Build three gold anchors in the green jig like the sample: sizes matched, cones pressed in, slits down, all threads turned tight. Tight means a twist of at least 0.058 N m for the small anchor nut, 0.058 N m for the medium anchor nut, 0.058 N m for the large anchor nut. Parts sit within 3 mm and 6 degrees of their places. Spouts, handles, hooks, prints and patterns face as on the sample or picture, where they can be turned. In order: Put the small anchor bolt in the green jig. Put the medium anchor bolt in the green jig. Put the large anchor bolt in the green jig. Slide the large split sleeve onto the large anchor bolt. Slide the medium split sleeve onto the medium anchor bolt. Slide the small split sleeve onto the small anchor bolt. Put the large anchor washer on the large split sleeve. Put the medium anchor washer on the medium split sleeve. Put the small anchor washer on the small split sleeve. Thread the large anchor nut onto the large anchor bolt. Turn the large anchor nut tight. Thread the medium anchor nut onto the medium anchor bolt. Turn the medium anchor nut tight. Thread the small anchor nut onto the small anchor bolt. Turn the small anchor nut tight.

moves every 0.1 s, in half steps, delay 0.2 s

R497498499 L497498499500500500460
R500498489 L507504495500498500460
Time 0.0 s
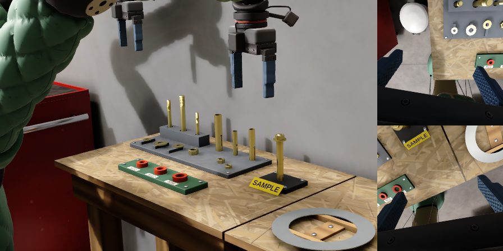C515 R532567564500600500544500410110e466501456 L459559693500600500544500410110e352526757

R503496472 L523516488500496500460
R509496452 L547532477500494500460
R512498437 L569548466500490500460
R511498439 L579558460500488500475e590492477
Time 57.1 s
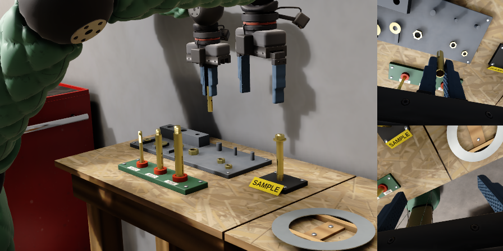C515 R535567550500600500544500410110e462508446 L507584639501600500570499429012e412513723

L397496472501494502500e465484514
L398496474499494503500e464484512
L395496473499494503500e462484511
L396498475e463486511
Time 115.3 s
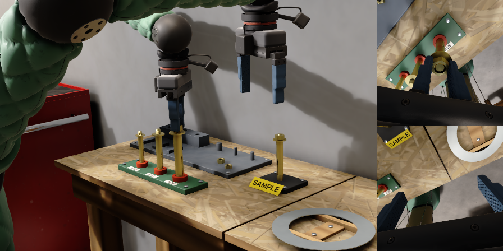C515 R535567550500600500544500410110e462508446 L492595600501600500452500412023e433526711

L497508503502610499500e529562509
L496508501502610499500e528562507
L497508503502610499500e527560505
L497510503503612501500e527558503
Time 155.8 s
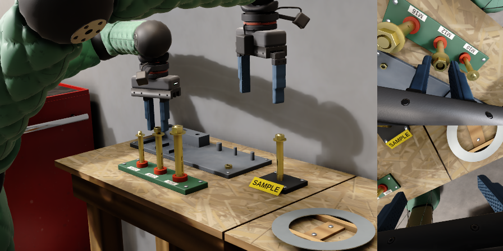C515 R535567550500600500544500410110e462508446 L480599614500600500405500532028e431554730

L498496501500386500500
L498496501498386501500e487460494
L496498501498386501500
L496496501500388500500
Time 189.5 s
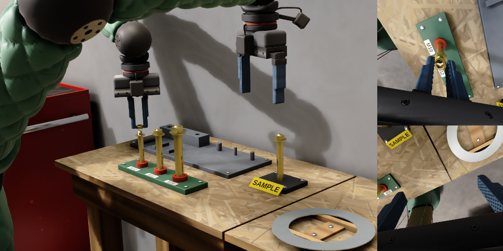C515 R535567550500600500544500410110e462508446 L467601628500600500599500512018e400510729

L496506501500488500500
L496506501
L498504501500502500500
L496504501500524500500
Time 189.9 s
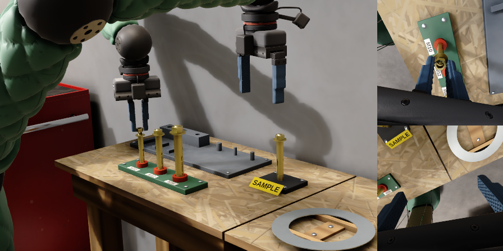C515 R535567550500600500544500410110e462508446 L467603628500600500598500521018e400510728

L496504501500550500500
L496506501500578500500e525546523
L498508501498600501500
L496510501500608500500e528562526
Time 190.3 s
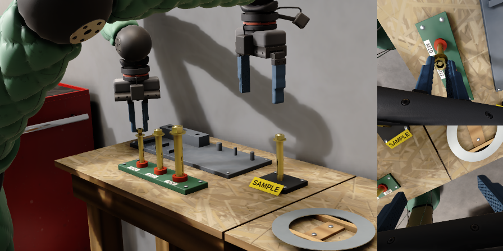C515 R535567550500600500544500410110e462508446 L467603628500600500600500498018e402515731

L497510503500614500500e528562524
L496510501500612500500e528560520
L498510501500612500500e530562519
L496510501500610500500e527560516
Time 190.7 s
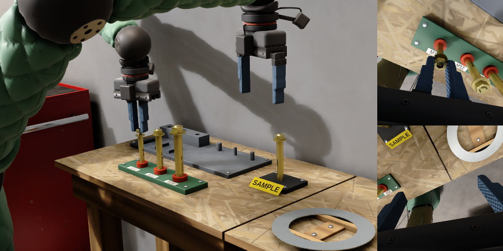C515 R535567550500600500544500410110e462508446 L467603628501600500570500429018e406525736

L497510503500612500500e526560514
L499510503500612500500e526560514
L498510501501612502500e527558512
L498510501502614499500e527558510
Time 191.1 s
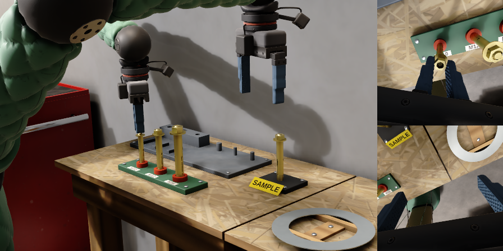C515 R535567550500600500544500410110e462508446 L467603629501600500501500400018e409535740

L498510501502612499500e524554509
L498510501500612500500e522554509
L498510501500612500500e522554507
L498510501500610500500e521552505
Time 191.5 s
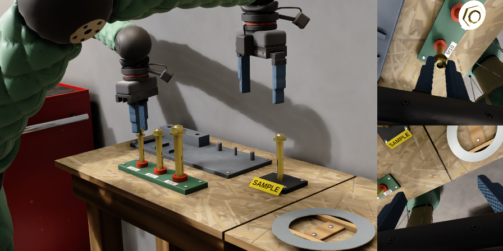C515 R535567550500600500544500410110e462508446 L467603629500600500429500430018e413544742

L496510501500610500500e520552504
L498510501500612500500e520552504
L498510501502612499500e520552504
L498512501502612499500e522552501
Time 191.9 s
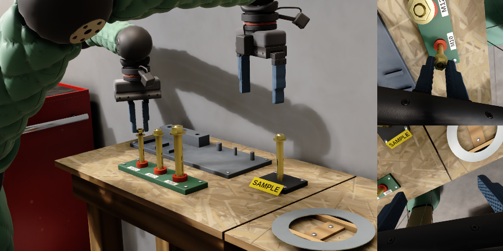C515 R535567550500600500544500410110e462508446 L467603629500600500400500501018e415552743

L497512499500614500500e520552502
L497510499500612500500e518550502
L497510499500612500500e517548500
L496510501500612500500e515550501
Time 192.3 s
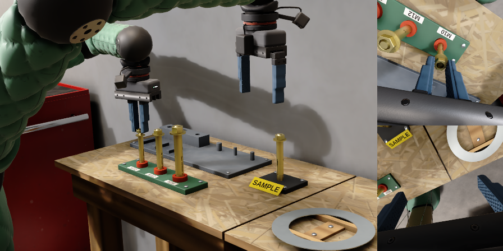C515 R535567550500600500544500410110e462508446 L468603628500600500430500571018e418560743

L496510501500610500500e513548502
L496512501500612500500e515550499
L496512499500612500500e516548497
L496512499500612500500e514546497
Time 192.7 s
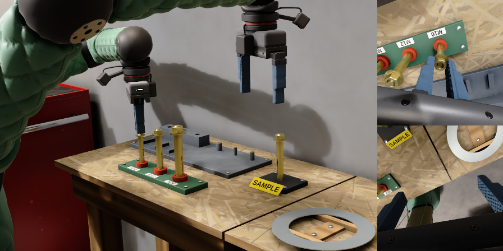C515 R535567550500600500544500410110e462508446 L467603628500600500502500600018e421567743

L498512501500604500500
L498510501500568500500
hold
hold
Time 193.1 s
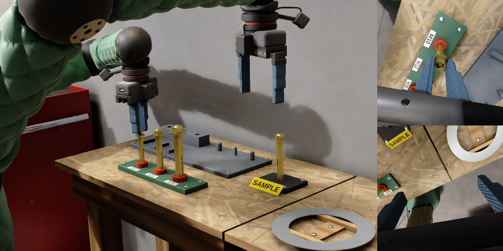C515 R535567550500600500544500410110e462508446 L468603628500600500568500573018e423573743

L496510501500502500500
hold
hold
L498506501
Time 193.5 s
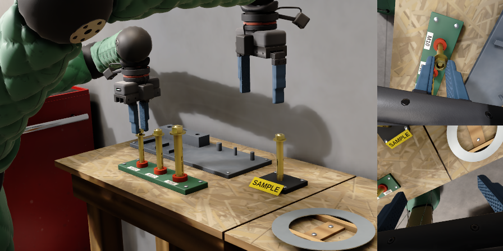C515 R535567550500600500544500410110e462508446 L467603628501600500572500569018e423574743

L498500501500500500510
L496500501500500500508
hold
L496498499
L497496499500494500500
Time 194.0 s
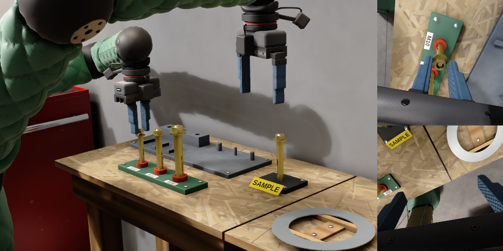C515 R535567550500600500544500410110e462508446 L467604629500600500572500569028e423574743

L497494499500454500500
L496494501500412500500e492476503
L497494503500388500500
L497496503500386500500e487466505
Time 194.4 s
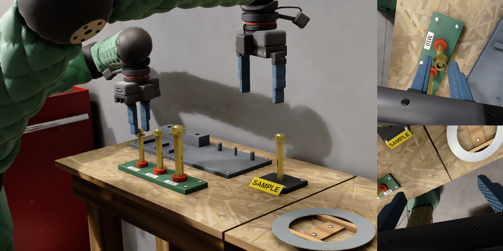C515 R535567550500600500544500410110e462508446 L467603628500600500557500582026e422571743

L498496501499386498500
L496498501499384498500
L496498501500382500500e490470501
L496498501500382500500
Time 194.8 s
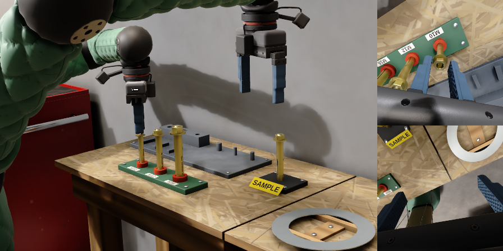C515 R535567550500600500544500410110e462508446 L467603628500600500479500598026e419563743

L498496501500386500500e489460498
L498498501500386500500
L498496501500386500500
L498498501499386498500e490466495
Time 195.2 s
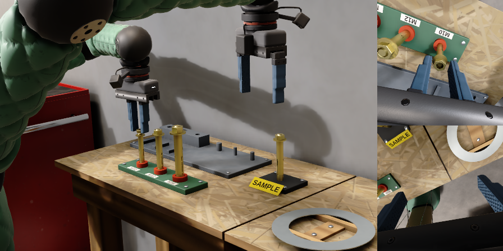C515 R535567550500600500544500410110e462508446 L467603629500600500413500550026e416554743

L498498501499384498500
L496498501500384500500e487458494
L496496499498384501500
L497496499498384501500
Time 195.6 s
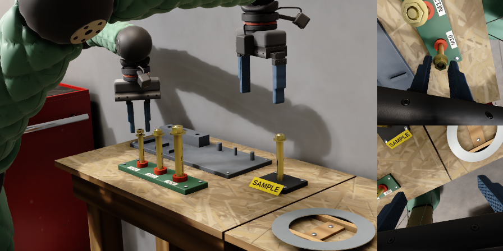C515 R535567550500600500544500410110e462508446 L467603629500600500404500471026e413546742

L496498501500386500500e490462489
L496498501500384500500
L496496501500386500500e488456485
L498498501500386500500
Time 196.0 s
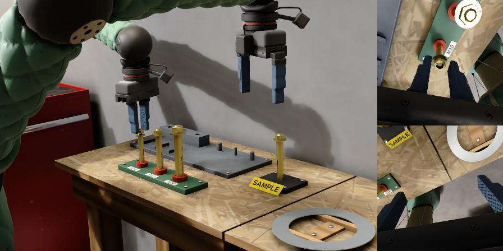C515 R535567550500600500544500410110e462508446 L467603629500600500457500410026e410537740

L498496501499386498500e488454483
L498498501499384498500
L496496501500382500500e486452479
L496498501498386501500
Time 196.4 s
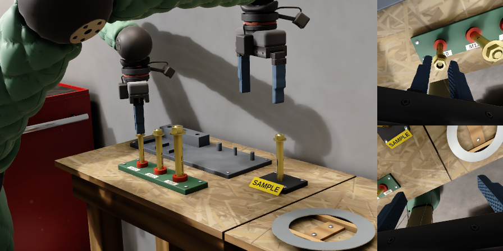C515 R535567550500600500544500410110e462508446 L467603628500600500537500407026e406526737

L498496501500386500500e485452476
L498498501500386500500
L496496501500386500500e486446467
L496498501499392498500
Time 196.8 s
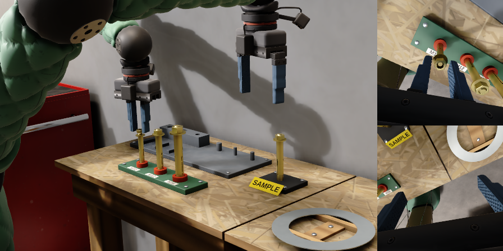C515 R535567550500600500544500410110e462508446 L467603629500600500593500464026e402515732

L496496501499430498500
L498498501500474500500
hold
L498498501500500500474
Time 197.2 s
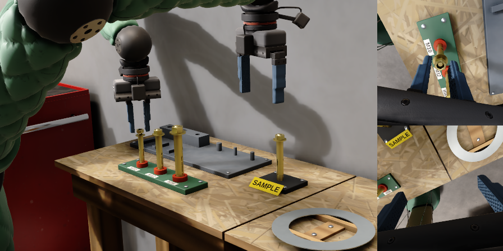C515 R535567550500600500544500410110e462508446 L467603628500600500597500524026e399508728

hold
hold
hold
L496498501500502500500
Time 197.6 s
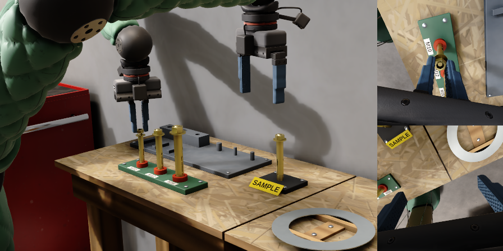C515 R535567550500600500544500410110e462508446 L467603628500600500597500525016e399508728

L496504501500512500500
L498510501500528500500
L498510501500562500500e525538517
L498510501500596500500e529554524
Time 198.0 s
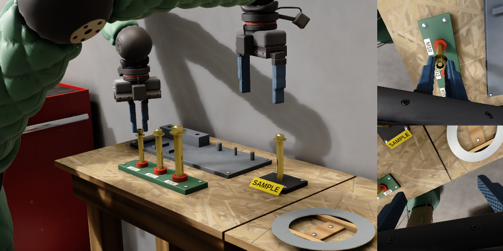C515 R535567550500600500544500410110e462508446 L467603628500600500598500519016e400509728

L499510503500614500500e529566530
L498512501500616500500e531570529
L496512501500616500500e531566527
L496510501500618500500e531566523
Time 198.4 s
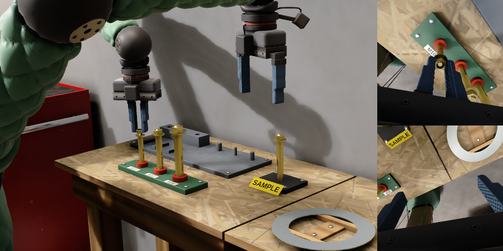C515 R535567550500600500544500410110e462508446 L467603628500600500589500455016e404519734

L496510501500618500500e529564522
L498510501500618500500e528564520
L498510501500618500500e527562516
L496510501500618500500e524560515
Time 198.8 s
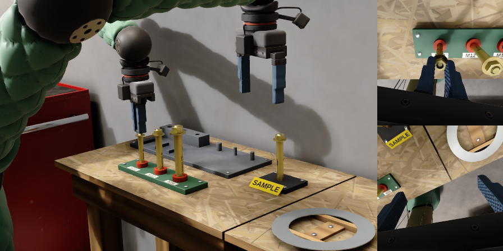C515 R535567550500600500544500410110e462508446 L467603628501600500526500404016e408530738

L496510501500616500500e524558513
L496510501502616499500e527558510
L498510501502616499500e526558508
L498510501500618500500e522556509
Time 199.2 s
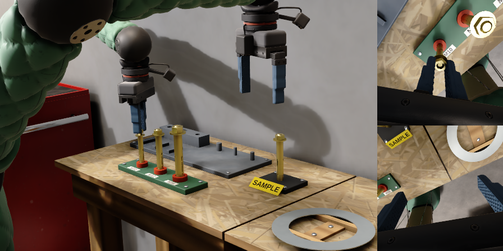C515 R535567550500600500544500410110e462508446 L467603628500600499447500415016e411540741

L498512501500618500500e522556507
L496512501500616500500e523554505
L496512501502618499500e522552503
L498512501502618499500e522554503
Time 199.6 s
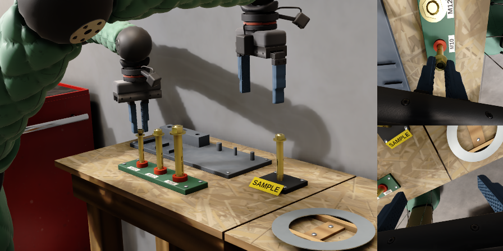C515 R535567550500600500544500410110e462508446 L467603628500600500402500482016e414549743

L498512501500620500500e520558504
L499510503500618500500e518552502
L496510501500618500500e518552502
L496510501500618500500e517550500
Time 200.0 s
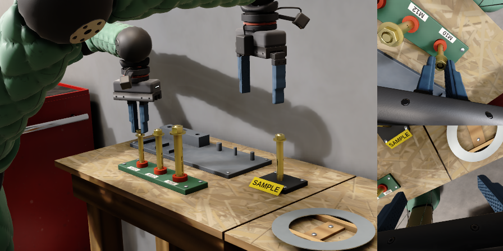C515 R535567550500600500544500410110e462508446 L467603628500600500421500561016e417558744

L496510501500620500500e517554500
L498510501500618500500e516550499
L498510501500618500500e516550499
L498510501500610500500e515548499
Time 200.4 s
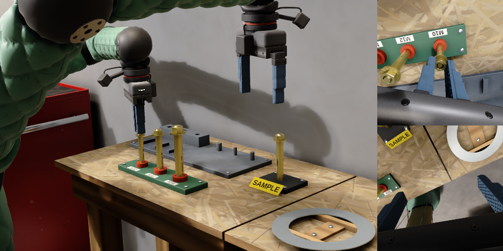C515 R535567550500600500544500410110e462508446 L467603628500600500492500600016e420565744

L496510501500572500500e509536501
hold
hold
L498510501
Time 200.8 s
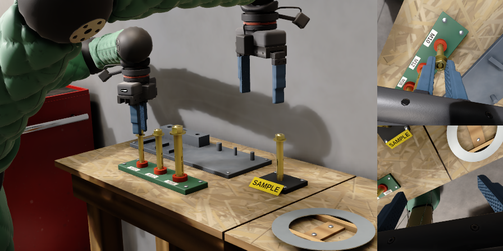C515 R535567550500600500544500410110e462508446 L467603628500600500551500586016e421570743

hold
L498506501
L498502501500500500510
L498500501
hold
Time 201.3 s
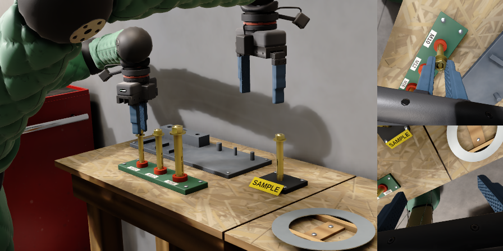C515 R535567550500600500544500410110e462508446 L467603628500600500552500586016e422570743

L496498501
L496496501499494498500
L496496501499456498500
L498494501500414500500e494476500
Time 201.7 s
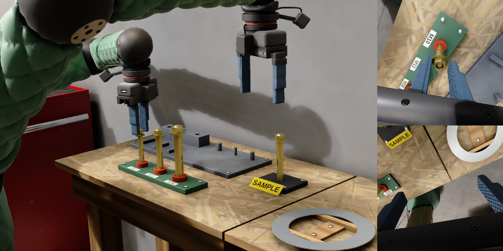C515 R535567550500600500544500410110e462508446 L467604628500600500550500586026e421570743

L498494501500392500500
L498494501500388500500e491466499
L496496501500386500500
L496498501500386500500e489466500
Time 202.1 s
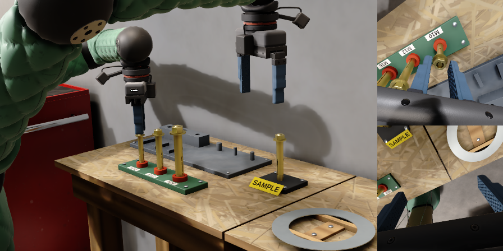C515 R535567550500600500544500410110e462508446 L467603628500600500485500599026e419564743

L496498501500386500500
L498496501500390500500e490466497
L498498501500388500500
L496498501499386498500e490466495
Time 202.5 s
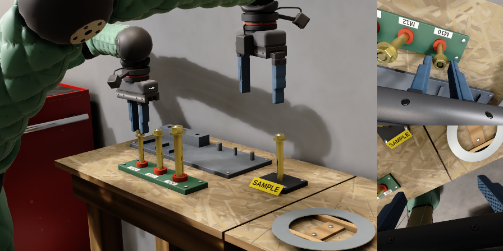C515 R535567550500600500544500410110e462508446 L467603629500600500418500557026e417556743

L496498499499388498500
L496496501500386500500e489462493
L498498501500388500500
L498496501500386500500e490460491
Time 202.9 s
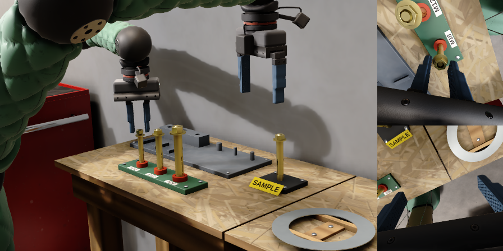C515 R535567550500600500544500410110e462508446 L467603628500600500402500481026e414547742

L498498501500388500500
L498498501498388501500e488460489
L496498501498388501500
L496496501500386500500
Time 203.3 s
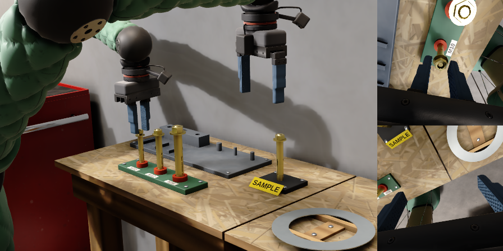C515 R535567550500600500544500410110e462508446 L467603628500600500446500416026e411538740

L496496499500390500500e490458484
L497498499500390500500
L498496501499388498500e487454481
L498498501499386498500
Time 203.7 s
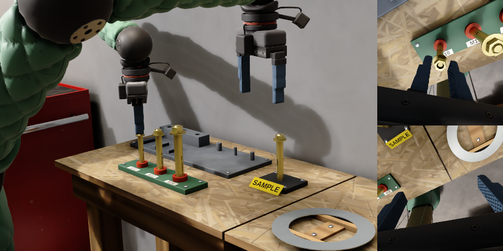C515 R535567550500600500544500410110e462508446 L467603628500600500523500403026e407528737

L496496501500388500500e488454477
L496498501500388500500
L498496501500388500500e486450471
L496498501500396500500
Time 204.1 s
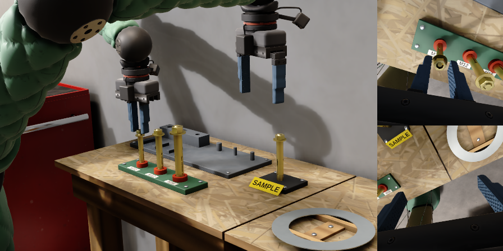C515 R535567550500600500544500410110e462508446 L467603628500600500587500450026e403518733

L498496501500430500500
hold
hold
L497498503499500498474
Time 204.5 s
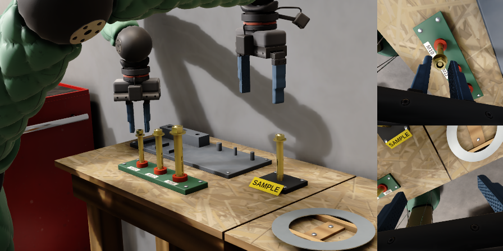C515 R535567550500600500544500410110e462508446 L467603628500600500600500498026e401511729

L496498501
hold
hold
L498498501500502500500
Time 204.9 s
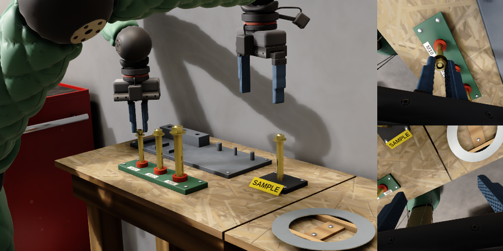C515 R535567550500600500544500410110e462508446 L467603629500600500600500498016e400511729

L498504501500512500500
L496510501500528500500e519520506
L496512501500560500500e524536515
L496512501500590500500e528554524
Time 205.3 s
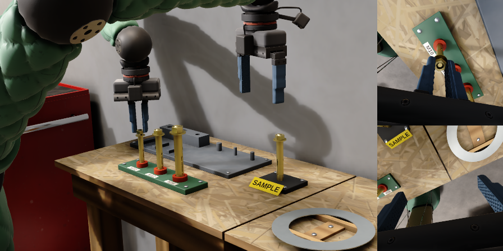C515 R535567550500600500544500410110e462508446 L467603628501600500599499489016e401512730

L498512501501608502500e531566527
L498512501501610502500e532566525
L496512501501612502500e529564524
L496512501500612500500e529562522
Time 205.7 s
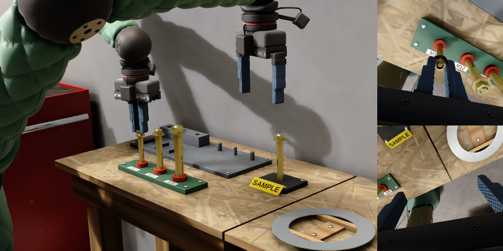C515 R535567550500600500544500410110e462508446 L468603628500600500569500428016e405521735

L496512501500610500500e527560518
L496512501500614500500e526560519
L496510501500612500500e526560514
L496510501501610502500e527558512
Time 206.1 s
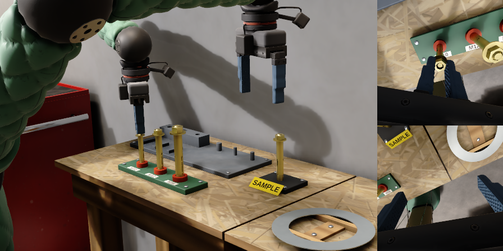C515 R535567550500600500544500410110e462508446 L468603628501600500497500400016e408531739

L496512501501610502500e525554510
L496512501502614499500e524556509
L496512501502612499500e522552509
L496512501500612500500e522554507
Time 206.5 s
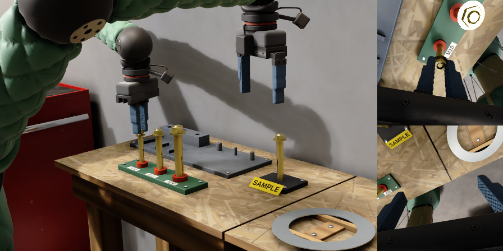C515 R535567550500600500544500410110e462508446 L468603628500600500427500432016e411541741

L496512501500610500500e522554507
L496512501500612500500e521554505
L496512501502612499500e522552503
L496512501502614499500e520554504
